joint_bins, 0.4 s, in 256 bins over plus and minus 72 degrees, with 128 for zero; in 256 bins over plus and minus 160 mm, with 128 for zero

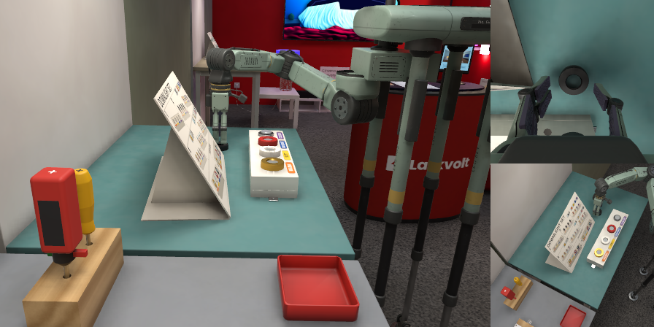R joints 64 104 -78 115 107 -95 54, 651 -29 46, 0 0 -100, 0 -100 0, 75. Torso joints 602. Base. Camera 585 1253 413, -1 -94 -34, -100 1 3

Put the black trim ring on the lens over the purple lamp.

128 125 125 129 125 130 128 160 128 128 128 128
